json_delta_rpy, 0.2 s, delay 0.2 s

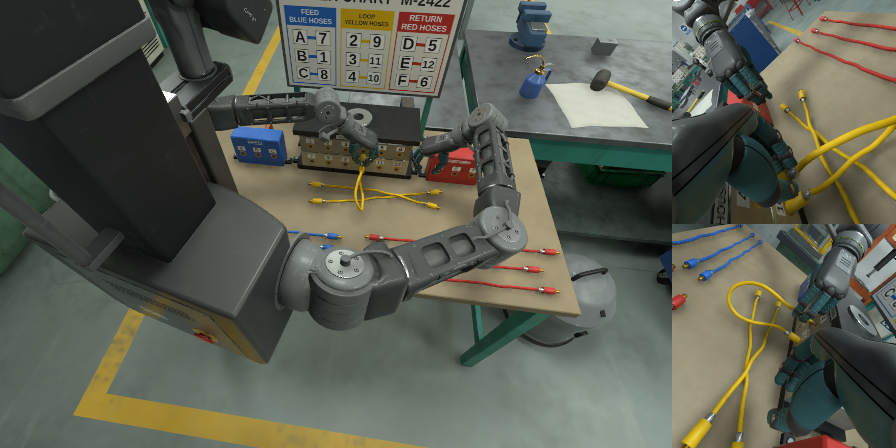R 604 -324 936, 6 3 -100, -8 100 2, 28, tips 15 25 124, 24 69 125, 6 68 125, -10 40 66. L 569 -130 935, 11 0 -99, -21 98 -3, 11, tips 14 -30 125, 24 -54 125, 7 -57 126, -10 -42 56. Base. Camera -161 -318 1652, 54 21 -82, 35 -93 0

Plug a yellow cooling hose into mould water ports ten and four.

{"right": {"grip": 0.29}, "left": {"position": {"x": 5.2, "y": 1.9, "z": 1.0}, "rotation": {"roll": 0.2, "pitch": -0.3, "yaw": 0.2}, "grip": 0.01}}
